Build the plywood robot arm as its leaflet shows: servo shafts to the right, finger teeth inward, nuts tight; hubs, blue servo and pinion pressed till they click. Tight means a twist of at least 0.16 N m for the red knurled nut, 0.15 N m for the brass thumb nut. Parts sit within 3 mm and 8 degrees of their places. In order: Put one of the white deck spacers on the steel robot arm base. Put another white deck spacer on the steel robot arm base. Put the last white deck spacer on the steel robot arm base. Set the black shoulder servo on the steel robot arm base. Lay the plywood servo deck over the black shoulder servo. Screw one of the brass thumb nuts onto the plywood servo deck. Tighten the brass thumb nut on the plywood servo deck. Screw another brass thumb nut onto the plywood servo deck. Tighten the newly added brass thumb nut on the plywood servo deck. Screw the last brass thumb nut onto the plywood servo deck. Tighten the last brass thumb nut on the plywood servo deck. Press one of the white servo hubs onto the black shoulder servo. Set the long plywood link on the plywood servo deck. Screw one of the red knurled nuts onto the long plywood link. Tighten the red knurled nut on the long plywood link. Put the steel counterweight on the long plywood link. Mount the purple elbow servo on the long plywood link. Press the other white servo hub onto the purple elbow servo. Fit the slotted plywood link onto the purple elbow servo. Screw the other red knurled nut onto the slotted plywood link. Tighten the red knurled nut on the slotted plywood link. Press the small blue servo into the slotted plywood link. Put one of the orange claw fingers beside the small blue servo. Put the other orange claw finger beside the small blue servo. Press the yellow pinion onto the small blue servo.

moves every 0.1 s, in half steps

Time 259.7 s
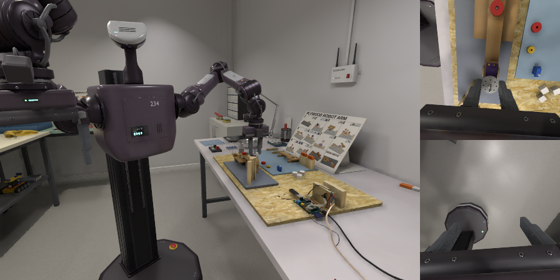C512 R431528330500600500426500433110e366456369 L551570477500600500598500521031e515473537

hold
hold
L498500501500500500510
hold
hold
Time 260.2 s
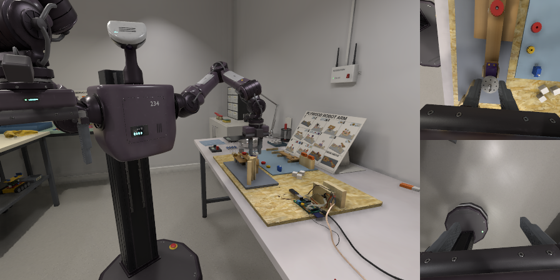C512 R431528330500600500426500433110e366456369 L551570477500600500598500521032e516473536

hold
hold
hold
L499494503
L499476503
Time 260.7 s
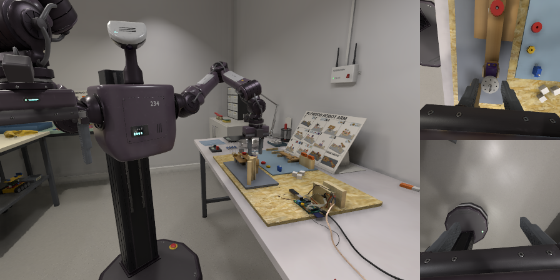C512 R431528330500600500426500433110e366456369 L552570477500600500598500521041e515473536

L505460507
L528458530
L553468553
L569486567
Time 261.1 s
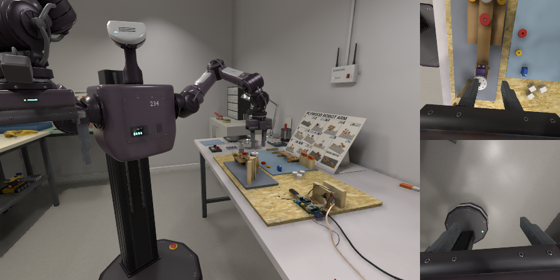C512 R431528330500600500426500433110e366456369 L558562483500600500598500521041e511470537

L575502571
L575512573e512496487
L575516571
L573520573
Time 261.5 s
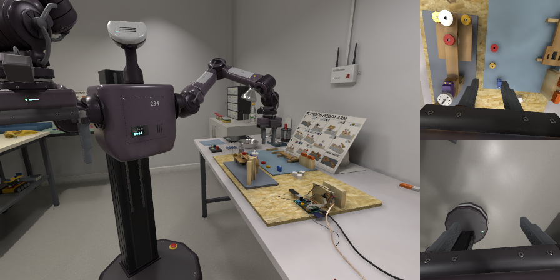C512 R431528330500600500426500433110e366456369 L575564498499600500598501521041e513470535

L573522572
L574524569
L572528570
L572530570
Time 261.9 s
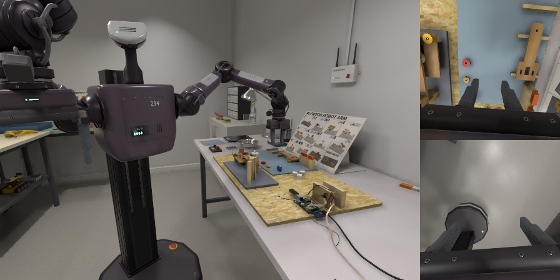C512 R431528330500600500426500433110e366456369 L591570514499600500598501521041e521474531

L571532568
L569534567
L565532562
L552526549
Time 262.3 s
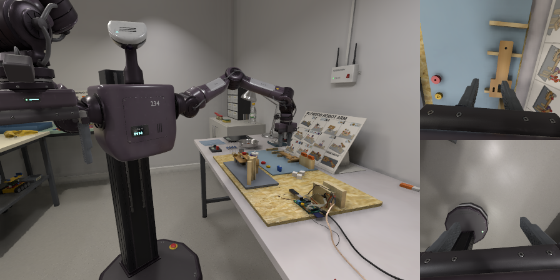C512 R431528330500600500426500433110e366456369 L606577529499600500598501521041e533484524

L533518533
L514508516
hold
L498498501
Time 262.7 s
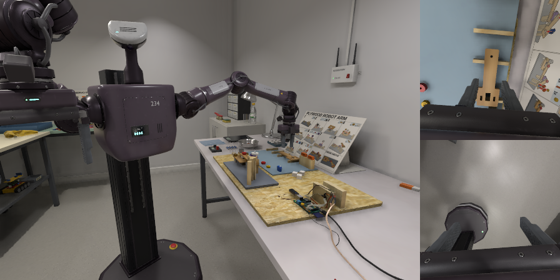C512 R431528330500600500426500433110e366456369 L611579534500600500598500521041e536488521

hold
hold
hold
L496498499
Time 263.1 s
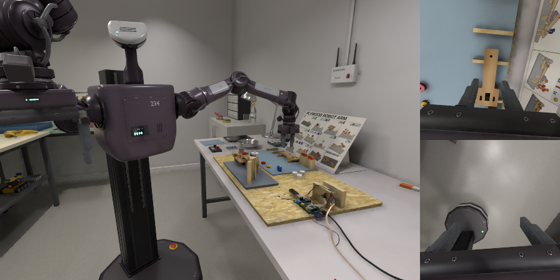C512 R431528330500600500426500433110e366456369 L611580534500600500598500521041e536488520

L496508499
L496524499
L498540501
L498546501
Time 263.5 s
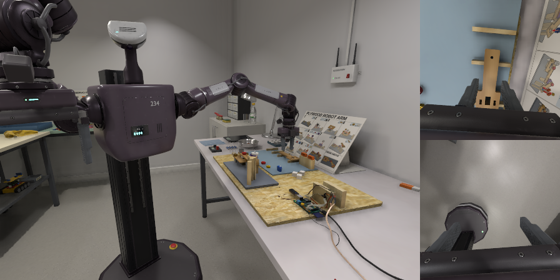C512 R431528330500600500426500433110e366456369 L611585534500600500598500521041e537491521

L496542501
L497532499
L496520499
hold
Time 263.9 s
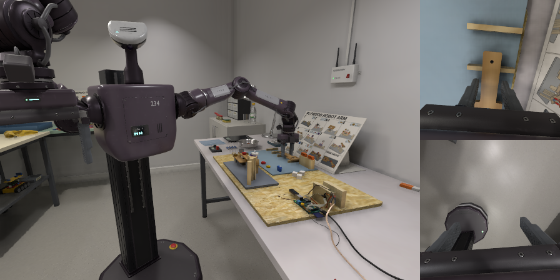C512 R431528330500600500426500433110e366456369 L611593534500600500598500521041e538495521

L497498499
hold
L497496499500500500460
hold
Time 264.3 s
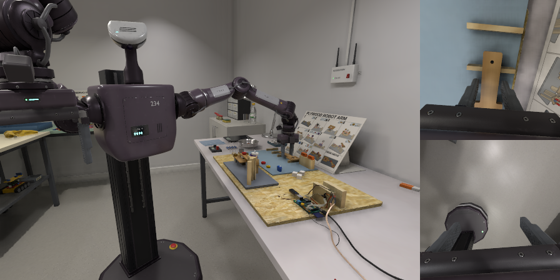C512 R431528330500600500426500433110e366456369 L611593534500600500598500521041e538495521

hold
L496498501
hold
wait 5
L496498499
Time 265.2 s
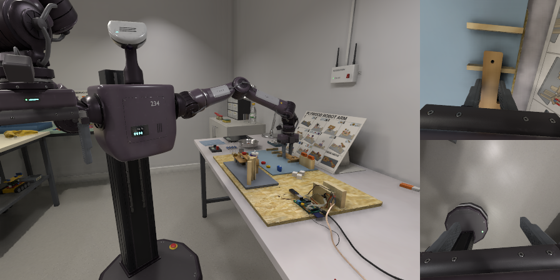C512 R431528330500600500426500433110e366456369 L611593534500600500598500521029e538495521

hold
hold
L493476498
L489452493500502500500
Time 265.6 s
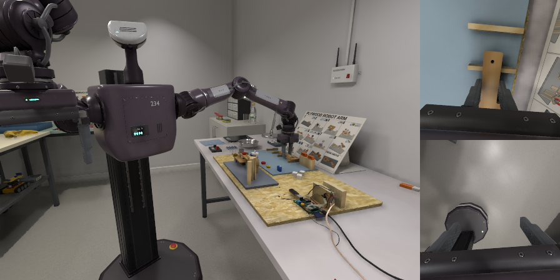C512 R431528330500600500426500433110e366456369 L611592534500600500598500521029e538494521

L477432477499506498500
L459426462500510500500e464438519
L444432446500514500500e458434519
L432446435501516502500
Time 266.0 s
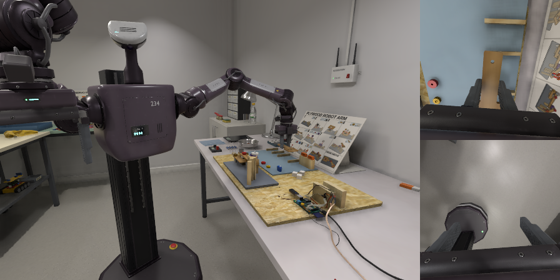C512 R431528330500600500426500433110e366456369 L604577525501600500599499514029e530481526

L426456431501518502500
L424462430500520500500
L422466426500520500500
L423468423501520502500
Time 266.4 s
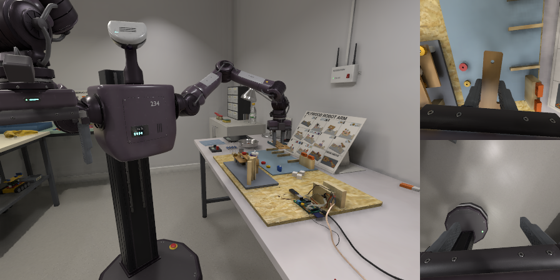C512 R431528330500600500426500433110e366456369 L588569510501600500600499500029e519472531

L423470423499520503500
L424472425498520501500e474476503
L424474425498520501500
L423476423498520501500
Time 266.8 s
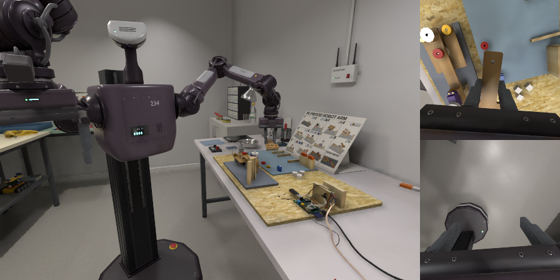C512 R431528330500600500426500433110e366456369 L572563493501600500599499485029e513467533

L423484422501520502500
L423492422501520502500
L425502423498520501500
L427510428498518501500e520504484
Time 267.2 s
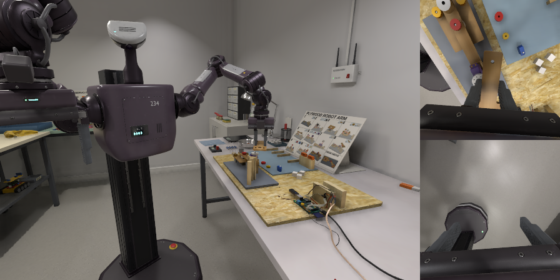C512 R431528330500600500426500433110e366456368 L556561475501600500595499470029e513467533

L442516445499514503500e522502479
L459516462499510503500
L477510478498506501500
hold
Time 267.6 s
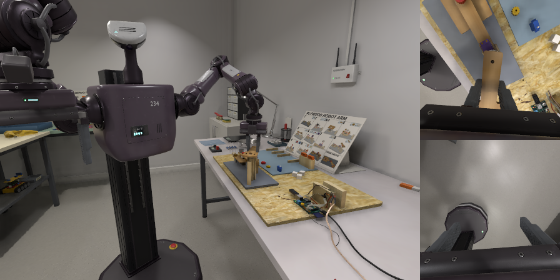C512 R431528330500600500426500433110e366456369 L547564466500600500593500462029e516467530

L498500501
hold
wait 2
L501498502
hold
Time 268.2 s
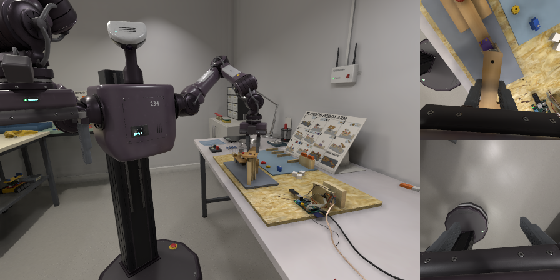C512 R431528330500600500426500433110e366456369 L547564466500600500593500462029e517467530

hold
L499500503
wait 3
L498500501
L498502501
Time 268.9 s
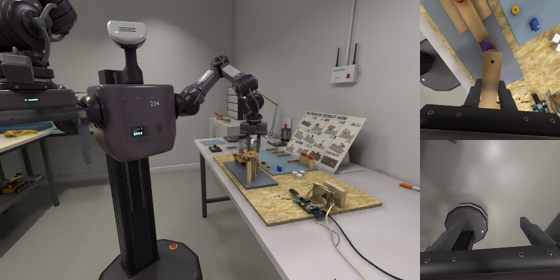C512 R431528330500600500426500433110e366456369 L547565466500600500593500462029e517467530

L498504501
hold
L499502503
L499504503
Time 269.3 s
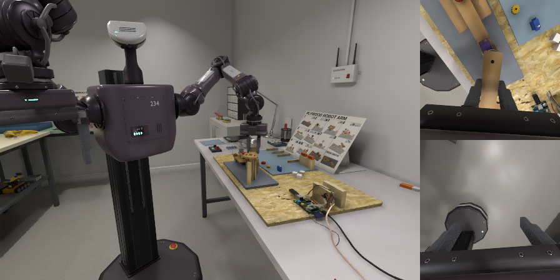C512 R431528330500600500426500433110e366456369 L547566466500600500593500462029e517468529

L498508501
L498510501
L498508501
L498504501
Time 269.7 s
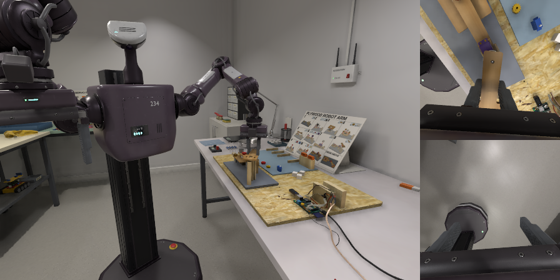C512 R431528330500600500426500433110e366456369 L547568466500600500593500462029e518469529

L498502501
L498504501
L498506501
L498508501
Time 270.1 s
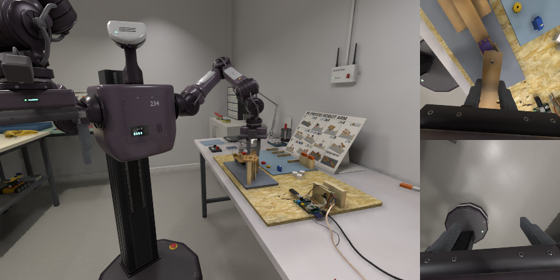C512 R431528330500600500426500433110e366456369 L547569466500600500593500462029e519469529

L499510503
L498498501
hold
hold
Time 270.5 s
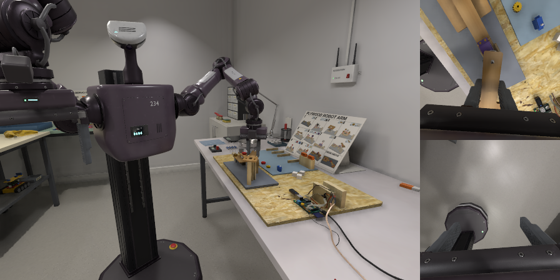C512 R431528330500600500426500433110e366456369 L547569466500600500593500462029e519469529

hold
hold
hold
L499498503500500500510
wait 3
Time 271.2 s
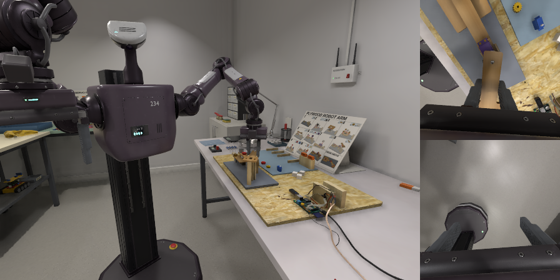C512 R431528330500600500426500433110e366456369 L547569466500600500593500462030e519469529

hold
hold
hold
L498486501
L499466503500498500496
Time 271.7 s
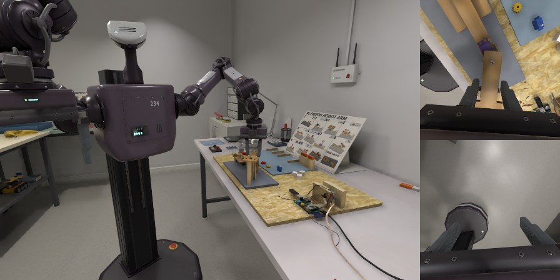C512 R431528330500600500426500433110e366456369 L547568466500600500593500462039e519469529

L508456523500490500500
L525458551500482500500
L537470572500474500500
L543488582500468500500
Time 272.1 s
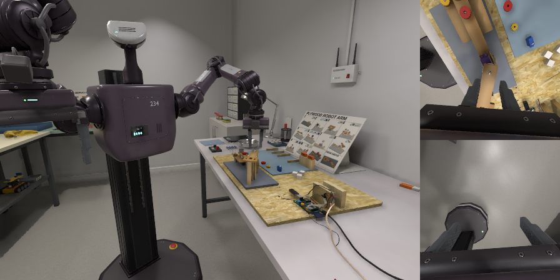C512 R431528330500600500426500433110e366456369 L552560475500600500597500474035e511467535

L545510584502468499500e478498516
L544532582502468499500e491504510
L543544578502470499500
L541550577502472499500
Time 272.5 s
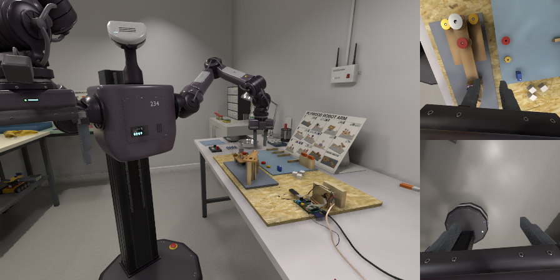C512 R431528330500600500426500433110e366456369 L562566493499600500600501498035e508468538

L537550572499472498500
L533552567499474498500
L529542556501480497500
L519532540502484499500
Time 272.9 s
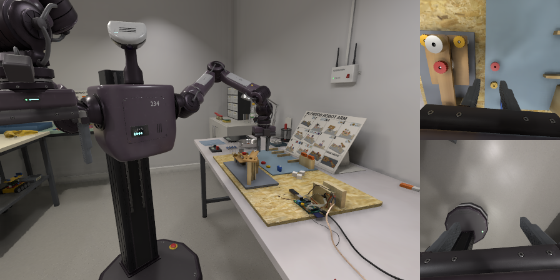C512 R431528330500600500426500433110e366456369 L570577508500600500599500517035e510473540

L511516524
hold
L498498501
hold
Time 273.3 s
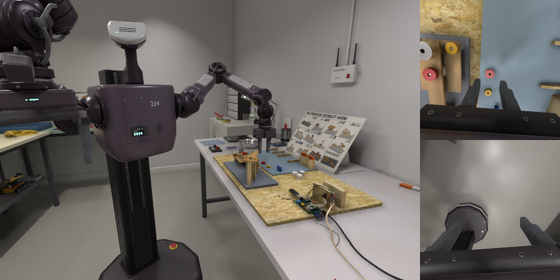C512 R431528330500600500426500433110e366456369 L571579511500600500598500521035e511474540

L497498499
hold
hold
L497498497
hold
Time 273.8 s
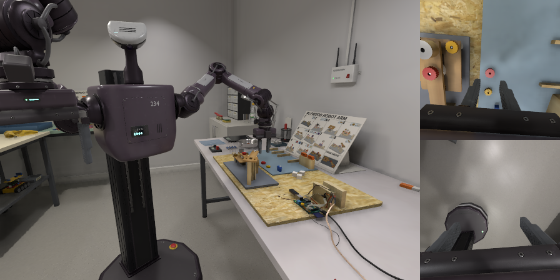C512 R431528330500600500426500433110e366456369 L571579511500600500598500521035e511474540

hold
L496518501
L496540501500498500500
L499554503
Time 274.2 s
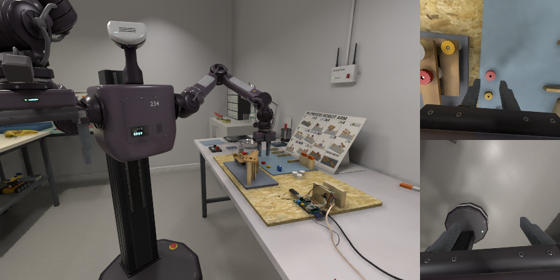C512 R431528330500600500426500433110e366456369 L571585511500600500598500522035e513476540

L499556503
L498546501
L498532501
L498516501
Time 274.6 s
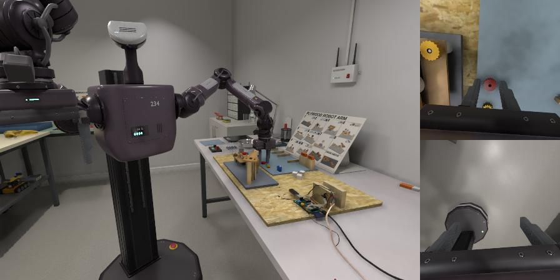C512 R431528330500600500426500433110e366456369 L571595511500600500598500522035e517481540

hold
hold
L498496501499500498465
hold
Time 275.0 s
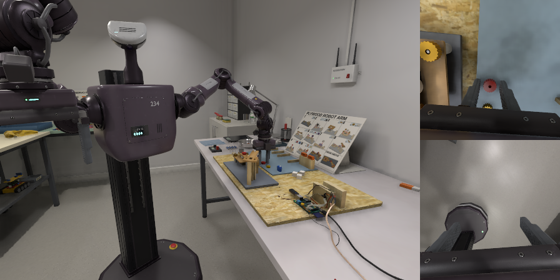C512 R431528330500600500426500433110e366456369 L571595511500600500598500522035e517481540

hold
hold
hold
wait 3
L495480498
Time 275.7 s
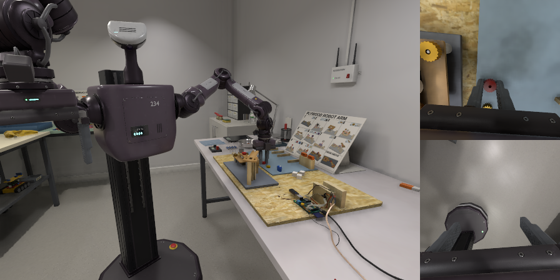C512 R431528330500600500426500433110e366456369 L571595511500600500598500522023e517481540

L493458492500494500500
L483436476500478500500
L472422459500462500500
L465416445500450500500
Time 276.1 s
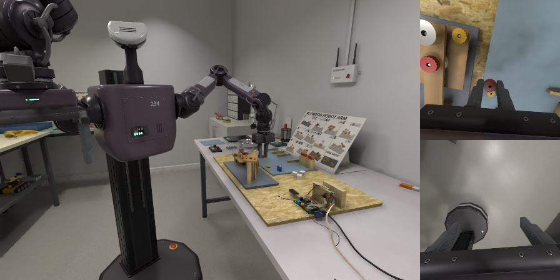C512 R431528330500600500426500433110e366456369 L568582506501600500593499537023e512477541

L460418436499442503500
L456420431499436503500e492484496
L455426427500434500500e494470483
L451446424500432500500e501468474
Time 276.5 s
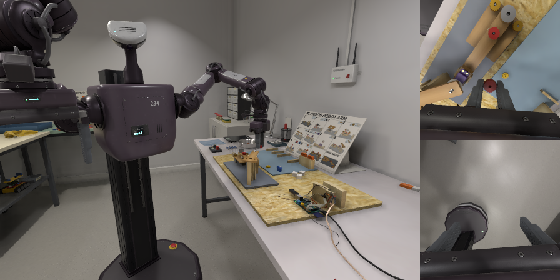C512 R431528330500600500426500433110e366456368 L560565490501600500566499575023e509472541

L452470426499434503500e517488477
L464492441498446501500e527506486
L475508460498464501500
L487510481498482501500
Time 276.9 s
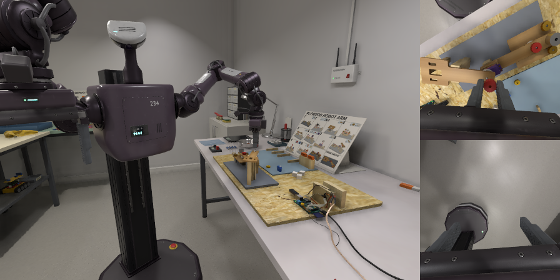C512 R431528330500600500426500433110e366456368 L552562477500600501532499595023e513472538

hold
hold
hold
L498498501
hold
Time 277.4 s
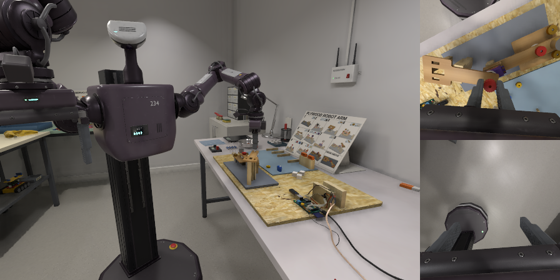C512 R431528330500600500426500433110e366456368 L552563476500600500529500596023e513473538

hold
L499500503
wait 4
L498500501
L496502501
L496504501
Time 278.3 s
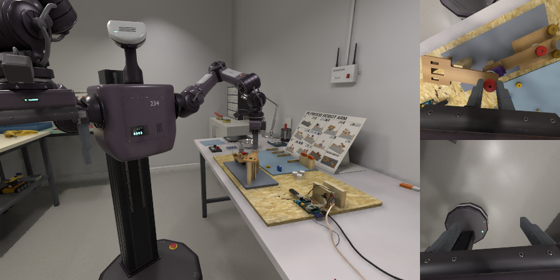C512 R431528330500600500426500433110e366456368 L552563477500600500529500596023e513473538

L498504501
hold
L498504501
L498508501
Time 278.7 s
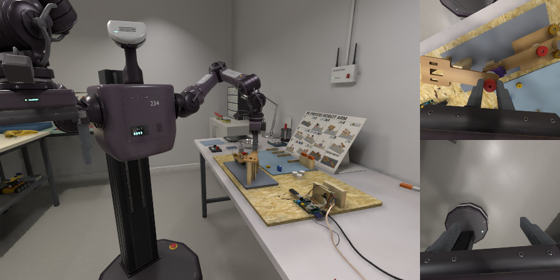C512 R431528330500600500426500433110e366456368 L552564477500600500529500596023e514473538

L499510503
L499510503
L498508501
L498498501
